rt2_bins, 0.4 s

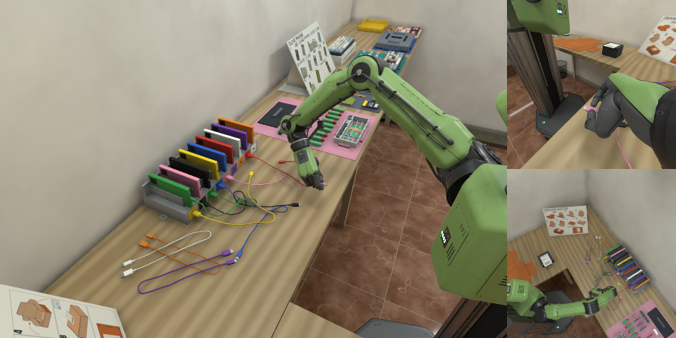R 381 -325 72, -49 2 -87, -5 100 5, 1, tips 18 36 106, 18 59 108, 6 45 62, -10 43 55. Base. Camera 423 494 789, 17 -76 -63, -98 -20 -2

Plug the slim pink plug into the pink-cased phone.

0 128 128 96 128 128 128 255 128 128 128 128 128 128 128 128 128 128 128 128 128 128 128
